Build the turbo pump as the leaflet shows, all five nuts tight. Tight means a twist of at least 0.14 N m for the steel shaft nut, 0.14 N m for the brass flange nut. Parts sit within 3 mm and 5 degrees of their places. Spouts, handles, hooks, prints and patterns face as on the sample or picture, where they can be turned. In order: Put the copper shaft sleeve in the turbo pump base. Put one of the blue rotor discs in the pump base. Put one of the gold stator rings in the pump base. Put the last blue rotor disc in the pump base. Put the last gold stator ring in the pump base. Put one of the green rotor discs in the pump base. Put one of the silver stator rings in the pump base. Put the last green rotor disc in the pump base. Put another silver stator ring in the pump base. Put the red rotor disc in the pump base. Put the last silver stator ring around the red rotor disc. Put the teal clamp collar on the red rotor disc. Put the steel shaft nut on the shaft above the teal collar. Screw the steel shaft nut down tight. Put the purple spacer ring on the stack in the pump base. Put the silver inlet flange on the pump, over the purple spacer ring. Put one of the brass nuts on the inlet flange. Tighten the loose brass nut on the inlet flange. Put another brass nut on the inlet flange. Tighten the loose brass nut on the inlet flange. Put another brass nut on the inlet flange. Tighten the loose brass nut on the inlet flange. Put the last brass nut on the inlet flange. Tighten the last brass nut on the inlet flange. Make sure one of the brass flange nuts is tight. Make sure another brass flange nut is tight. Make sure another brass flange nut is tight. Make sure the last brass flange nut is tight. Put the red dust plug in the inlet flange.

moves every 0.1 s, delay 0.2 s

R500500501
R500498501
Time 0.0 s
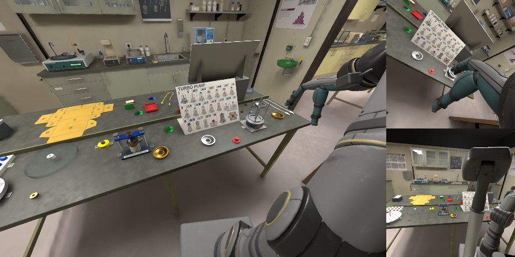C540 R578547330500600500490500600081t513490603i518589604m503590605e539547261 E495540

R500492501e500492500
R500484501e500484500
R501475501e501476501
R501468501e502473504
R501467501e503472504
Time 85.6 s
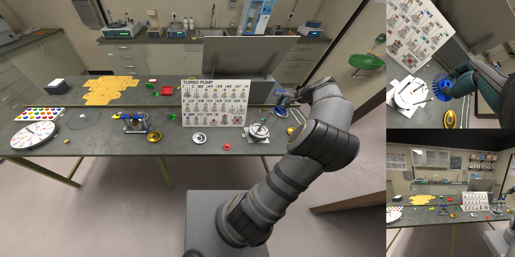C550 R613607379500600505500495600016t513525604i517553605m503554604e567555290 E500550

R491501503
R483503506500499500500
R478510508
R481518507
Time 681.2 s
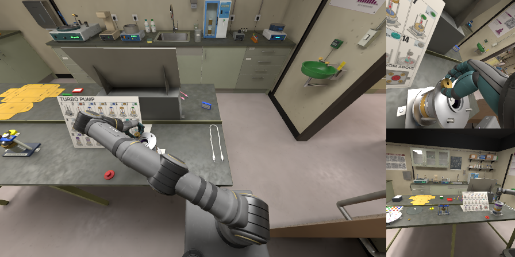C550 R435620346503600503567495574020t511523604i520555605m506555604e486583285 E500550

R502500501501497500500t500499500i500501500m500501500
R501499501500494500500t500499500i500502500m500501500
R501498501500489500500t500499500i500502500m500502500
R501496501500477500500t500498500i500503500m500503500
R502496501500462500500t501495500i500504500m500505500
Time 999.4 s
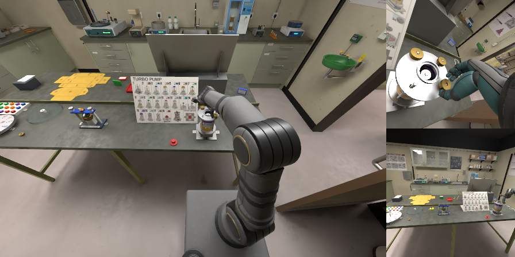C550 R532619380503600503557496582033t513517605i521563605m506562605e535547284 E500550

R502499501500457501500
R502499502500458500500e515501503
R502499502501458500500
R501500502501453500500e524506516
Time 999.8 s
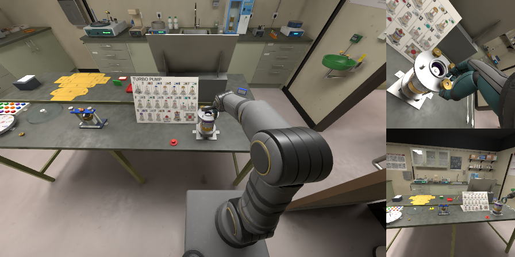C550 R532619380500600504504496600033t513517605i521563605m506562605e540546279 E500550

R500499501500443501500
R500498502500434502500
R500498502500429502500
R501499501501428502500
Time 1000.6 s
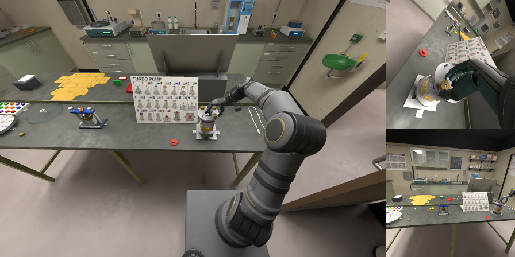C550 R532619380495600502404495527033t513517605i521563605m506562605e558557299 E500550

R501503499499475500500
R500501499499489500500
hold
hold
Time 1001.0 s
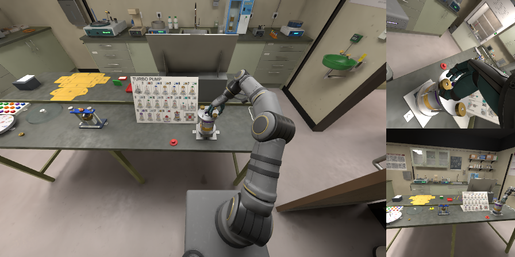C550 R532620380495600499404495471033t513517605i521563605m506562605e559571313 E500550

hold
Rt499504500i499497500m500497500
Rt499506500i499495500m500495500
Ri500495500m500495500
Rt500504500i500495500m500496500
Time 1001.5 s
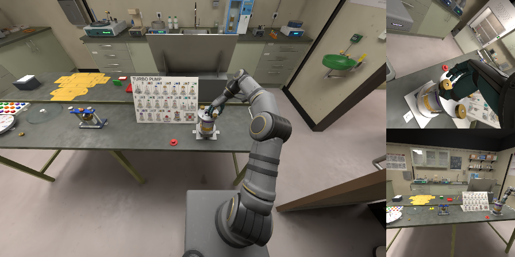C550 R532620380495600498405495468032t513517605i520562605m506562605e559572314 E500550

Rt501504499i500499500m500499500
R500499500t501510497i499497499m500497498
Rt502516495i499495498m499494497
Rt501516495i499494498
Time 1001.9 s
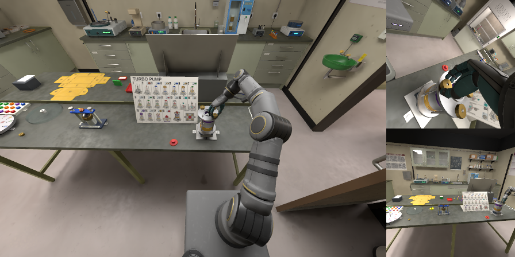C550 R532620380495600498405495468023t513521605i520557605m506557605e559572314 E500550

Rt501517495i499493498m500492498
R499499500500501500500
R499499500500502500500
R499499500500505500500
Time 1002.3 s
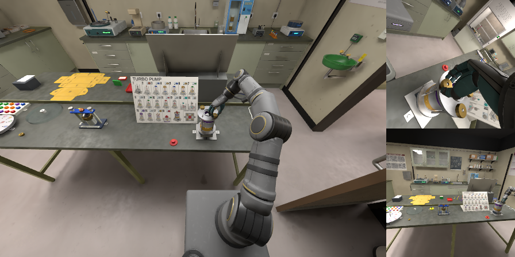C550 R532620380495600498405495468020t513523604i519556605m505556605e558572314 E500550

R500499500500509500500
R500499500500521500500
R499499500501534500500
R499499500500549500500
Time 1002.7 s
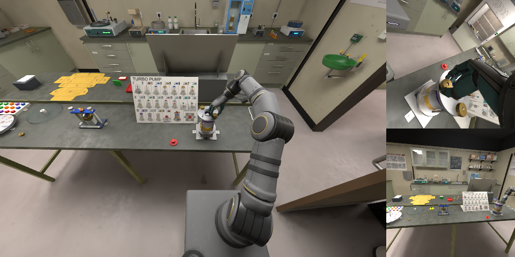C550 R532620380495600498403495475020t513523604i519555605m506556605e559570313 E500550

R499499500500561500500
R499499500500568500500
R500500499500571500500t500516495i500495499m499494498
R500500499500571500500i500496499m499495498
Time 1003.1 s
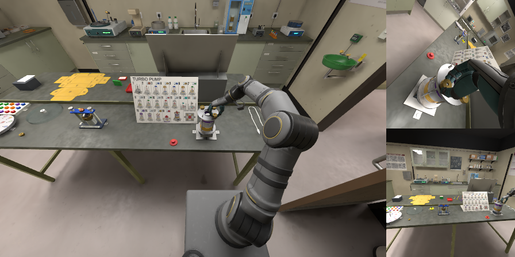C550 R532620380495600501404495529020t513523604i519555605m506555605e559559302 E500550

R501500499500569499500t500515496
R500500500500561499500t501513496
R500500500501553500500t501513496m500493497
R500500501501546500500t501514496i499494499m500491497e478496487
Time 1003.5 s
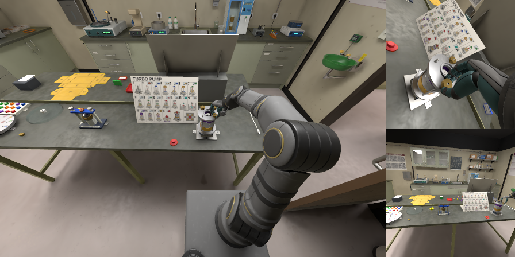C550 R532620380498600503454497589020t512524604i520556605m505557605e549548285 E500550

R500500501501544500500t501515496
R500499501500544500500i499493498
R500499501501547499500
R501499501501552499500t502513496
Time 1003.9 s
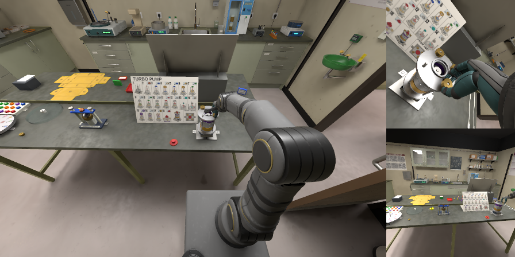C550 R532620380500600504506496600019t512525604i520556605m505557605e541546279 E500550

R501499501501560498500e474510525
R501499501500567498500t502511497i499495499m500492497
R501499501500571498500t501511497
R501499501500572499500
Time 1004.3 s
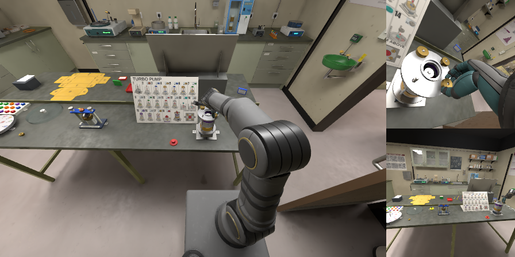C550 R532620380502600504562496579019t513524604i520556605m505557605e536547283 E500550

R501500500500571499500
R501500500500567499500
R501500500500559499500t500511497i499496499m499494498
R501500499500544499500
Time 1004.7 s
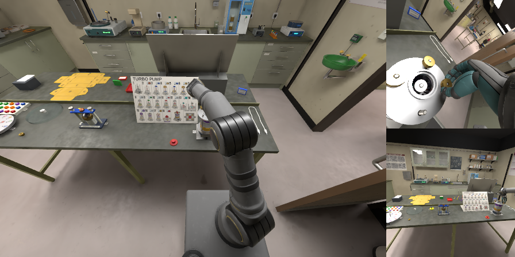C550 R532620380504600501600495509020t513524604i520556605m506557605e525557298 E500550

R501500499500525500500t500510497
hold
hold
Rt500513497i499495499m500493498
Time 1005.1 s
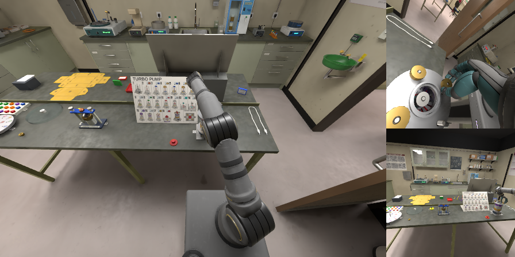C550 R532620380505600499592495462020t513524604i520556605m505557605e521570311 E500550

R500499499499500500500t500514496
Ri499494498
Rt499513496
Rt499512497i499495499
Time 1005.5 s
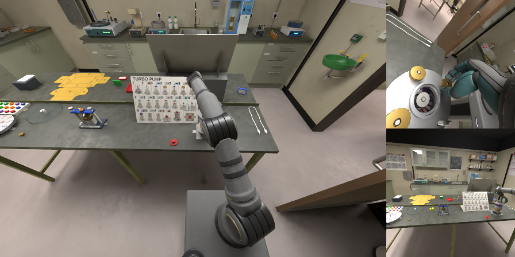C550 R532620380505600498592495460020t513524604i520556605m505556605e521571312 E500550

Rt499509497i499496499m500495498
R501499499500498500500t500503500i500499500m500498500
R501499499500497501500t500499500i500501500m500501500
R500498499500494501500t500499500
R500498499500491500500t500498500i500502500m500502500
R500497499500479500500t500497500i500502500m500503500
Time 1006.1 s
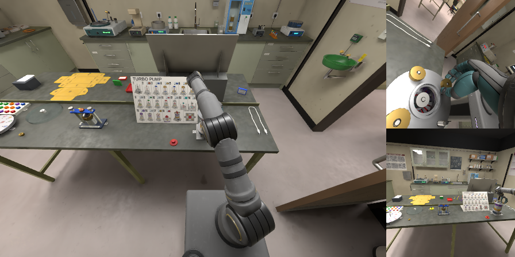C550 R532620380505600498592494461021t513523605i520556605m505557605e521571312 E500550

R501496499500466500500t499494500i500505500m500505500
R501496499500450500500t499494500m500503500
R502498499500439500500t499497500i500503500
R501499499500432500500
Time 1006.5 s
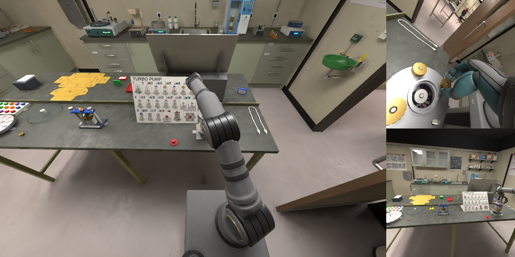C550 R532620380505600499598495480028t514520605i520559605m505560605e522565307 E500550

R501500499500430501500
R500500499500429501500
R500500499500430501500
R500500499501437501500
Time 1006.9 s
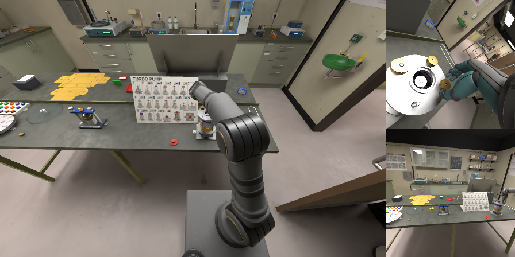C550 R532619380505600502587495550033t513516605i520562605m505562605e529552291 E500550

R501499500501446501500
R501499501501453501500
R502499502501457500500
R502500502501458500500
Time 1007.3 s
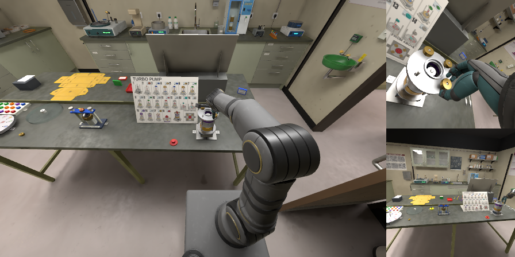C550 R532619380501600504530496595033t513516605i520562605m505562605e538546280 E500550

R502500502501458500500e517502508
R501500501500454500500
R501498502500445501500
R500498501500436501500
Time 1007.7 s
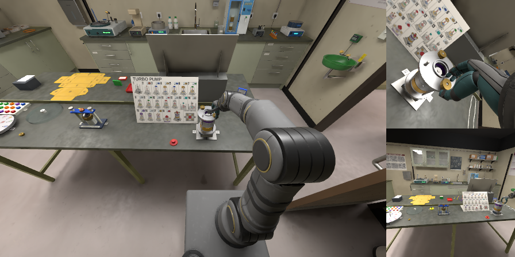C550 R532620380499600504483496598033t513516605i520562605m505562605e542546280 E500550

R500498502501430502500e534523545
R500499502501428502500
R501499501500428502500
R502501500500431501500
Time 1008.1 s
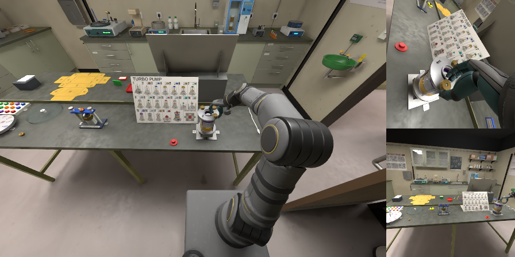C550 R532619380497600503426496567033t513516605i520562605m505562605e550550289 E500550

R502503500500438500500
R502505500500452500500
R501503500500471500500
R501502499499487500500
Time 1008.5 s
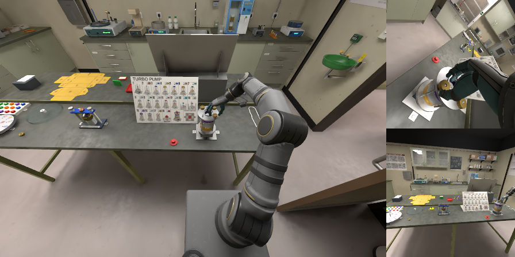C550 R532619380495600500400495494033t513516605i520562605m505562605e558564308 E500550

R500500499
hold
hold
Rt500503500i500498500m500498500
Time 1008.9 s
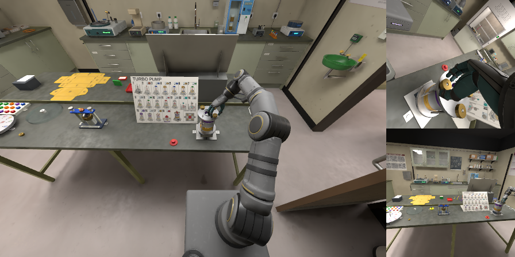C550 R532620380495600498405495468033t513516605i520562605m505562605e557571314 E500550

Rt500506500i500495500m500495500
hold
Rt500504500i500495500m500495500
Rt500503499i500500499m500500499
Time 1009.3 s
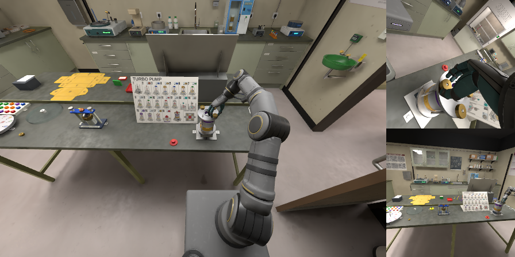C550 R532620380495600498405495469027t513520605i520559605m505559605e557571314 E500550

Rt501509498i499498499m500498499
Rt501515496i499495499m500495498
R500499500t501516495i499494499m500494498
Rt501517495i499493499m500493498
Ri499493498m500492497
R499499500501502500500
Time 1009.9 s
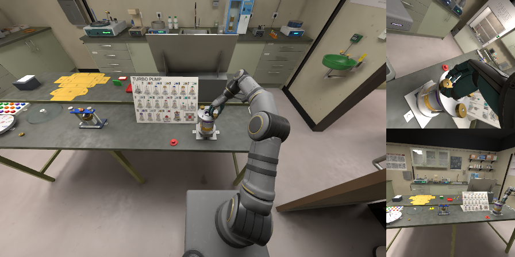C550 R532620380495600498405495469020t513523604i520556605m505556605e557571314 E500550

R499499500501504500500m500493498
R500499500500507500500
R500499500500518500500
R500499500500531500500t501515496i499495499
R499499499500547500500t501513497i499496499m500495498
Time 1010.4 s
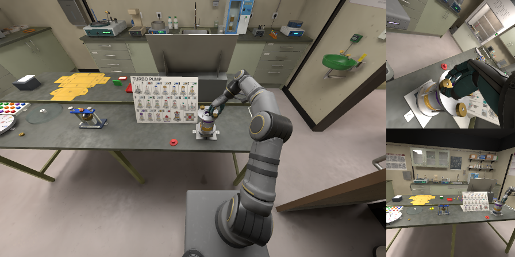C550 R532620380495600499404495474020t513523604i520555605m505556605e557570313 E500550

R499499499500559500500t501513496i499495499
R499500499500567500500i499496499
R500500499500570500500t501514496i499496499
R500500499500570500500t501516496i499495499m499494498
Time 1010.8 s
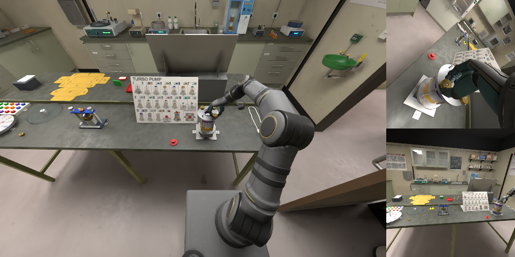C550 R532620380495600501403495526020t513522604i520555605m506556605e557559302 E500550

R500500499500569499500t502517495i499494499
R500500500500563499500
R500500500501554500500t502515495
R500500500501547500500t502513496
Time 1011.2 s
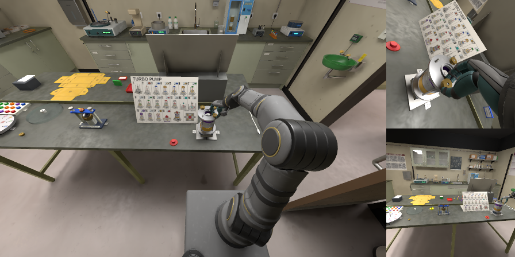C550 R532620380498600503451496587020t512524604i520556605m505557605e548548286 E500550

R499500500501543500500t501512497e481498493
R499500501500544500500t501511497
R499500501500546499500i500493498
R500500501500551499500t501510497i500494498
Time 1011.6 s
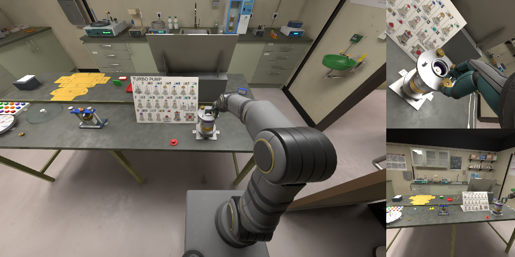C550 R532620380499600504503496600020t513524604i520556605m504557605e542546279 E500550

R501500501500559498500
R501500501500565498500
R501499501500570498500t502512496i498493498
R501499501500572498500t501513496
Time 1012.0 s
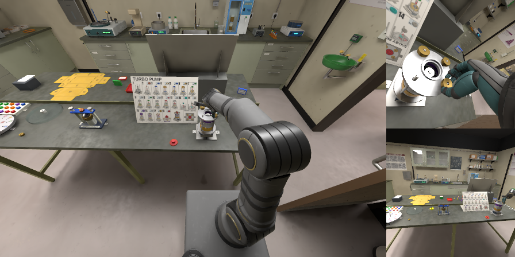C550 R532620380501600503559497581020t513524604i521556605m504557605e535547282 E500550

R501499501500572498500t501515496i498492498m500492497
R500500500500569499500t501517495
R500500500500561499500
R500500499500548500500t501516495i499493498
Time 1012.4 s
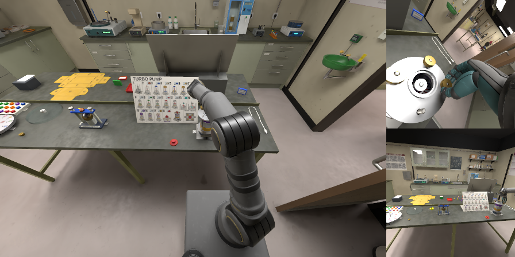C550 R532620380504600501599495513020t513523604i520555605m504556605e525556297 E500550

R500500499499529500500t501515496
hold
Rt501513496i499493498m501493498
hold
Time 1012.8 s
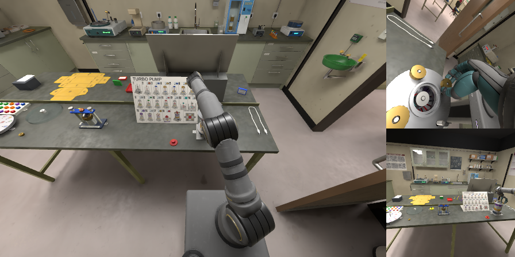C550 R532620380505600498592495462019t513524604i520556605m504556605e521570311 E500550

Rt500512497i499494498m500494498
Rt500510497m500495498
R501499499500499500500t500504499i500498499m500498499
R501499500500497500500t500499500i500500501m500501500
R501498500500495500500t500499500i500501500m500501500
R500498500500492500500t500498500i500502500m500502500
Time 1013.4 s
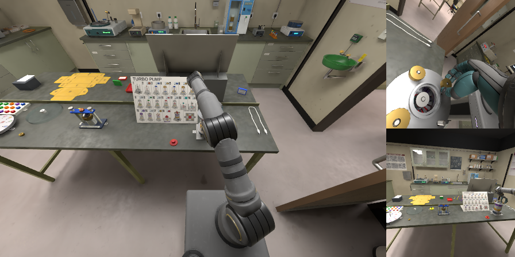C550 R532620380505600498592495461021t514523604i521556605m505557605e521571312 E500550

R500497500500482500500t500498500i500502500m500502500
R501496499500469500500t500495500i500505500m500504500
R501496499500453500500t499494500
R501498499500441500500t499496500i499503500
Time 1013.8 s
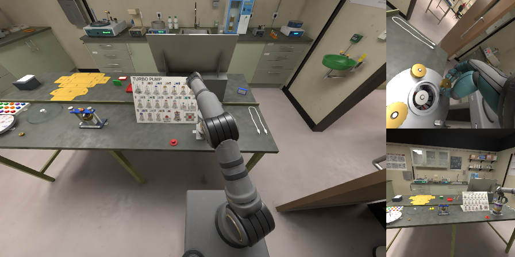C550 R532620380505600498596495472025t514521604i521558605m505559605e521569310 E500550

R501499499500433500500
R501499499500430500500m500501500
R500500499500429501500
R500500499500429501500
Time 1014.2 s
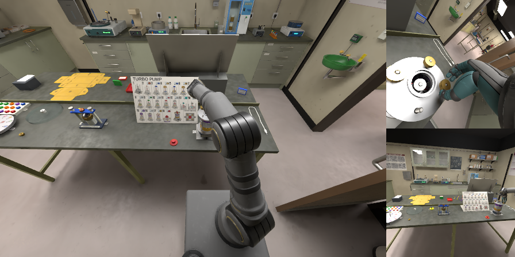C550 R532619380505600502593495537033t513516604i520562605m505562605e525555296 E500550

R500500499500436501500
R501500499501445501500
R501499500501452501500
R502499501501456500500
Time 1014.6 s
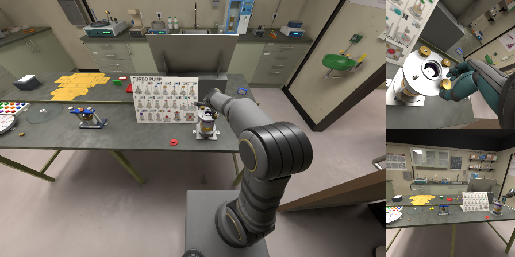C550 R532619380502600503540496592034t513516604i520562605m505563605e536547282 E500550

R503499502501457500500
R503500502501458500500e516502508
R502500502500456500500
R501499502500447501500
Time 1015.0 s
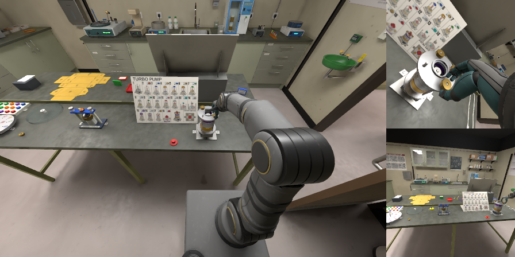C550 R532619380500600504490496599034t513516604i520562605m505563605e540546279 E500550

R499498502500438501500e530514533
R499498502501431502500
R500498502501428502500
R501499501501427502500
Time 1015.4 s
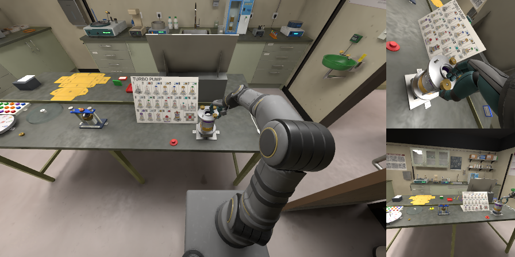C550 R532619380498600503436497577034t513516604i520562605m505563605e547548285 E500550

R502500500500429501500
R502503500500437500500
R502504500499449500500
R501504500499468500500
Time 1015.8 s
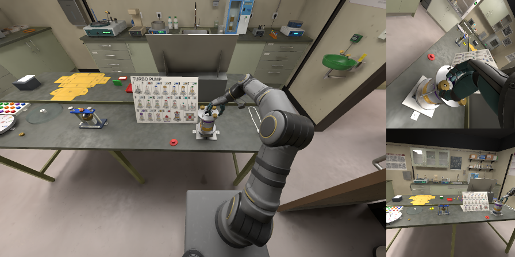C550 R532619380495600501400495505034t513516604i520562605m505563605e557559302 E500550

R501502499499484500500
hold
R500499499
hold
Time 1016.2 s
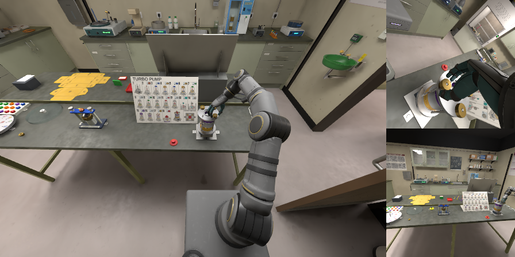C550 R532620380495600498405495469034t513516604i520562605m505563605e557571314 E500550

hold
Rt500505500i500495500m500495500
hold
Ri500495500m500495500
Rt500504500i500497500m500496500
